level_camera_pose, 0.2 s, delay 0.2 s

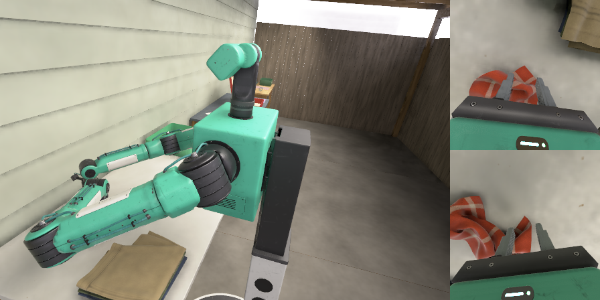R -526 790 998, 0 100 0, 18 0 98, 42. L -433 790 862, 1 100 0, -21 0 -98, 44. Base. Camera 845, 4 40 92, 100 -10 0
R369698499500600500518500598042 L392698466501600500479500402044 B500500500

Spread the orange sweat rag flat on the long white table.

R368703500500600500518500598038 L392703465500600501476501403040
